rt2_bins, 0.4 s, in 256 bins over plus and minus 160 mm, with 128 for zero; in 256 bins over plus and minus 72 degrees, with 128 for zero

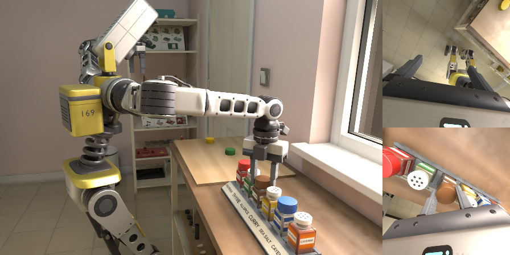R 254 -587 101, 0 0 -100, 33 -94 0, 44. L 280 260 360, 0 0 -100, 0 -100 0, 110. Base. Camera -340 -1083 452, 56 79 -25, 82 -58 0

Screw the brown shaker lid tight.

0 128 128 128 128 128 125 179 128 128 128 128 128 128 0 128 128 128
